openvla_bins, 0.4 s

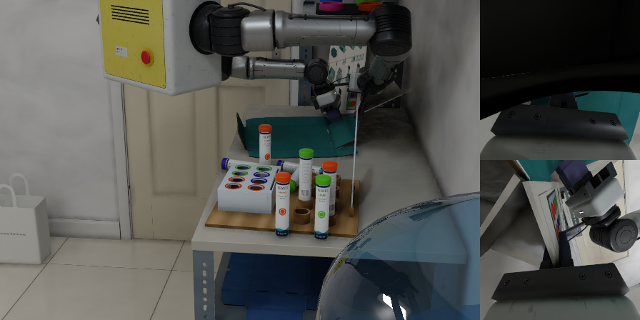R 364 -226 2074, -14 3 99, -99 -9 -14, 3. L 314 -130 2173, 38 89 26, -22 36 -91, 0. Base. Camera 1528, 0 -94 -34

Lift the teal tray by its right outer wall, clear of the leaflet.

128 128 128 128 128 128 0 128 128 127 128 128 128 14 128 128 128
